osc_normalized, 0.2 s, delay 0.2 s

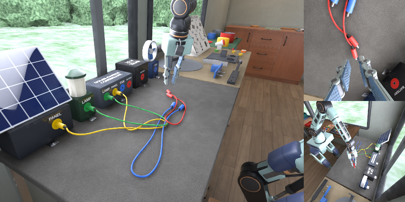R 539 -71 67, 16 -18 -97, 72 69 -2, 21. Base. Camera 261 608 338, 42 -79 -46, -87 -48 3

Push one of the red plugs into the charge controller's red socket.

[-0.013, 0.021, -0.084, 0.000, 0.000, 0.000, 0.69, 0.000, 0.000, 0.000]
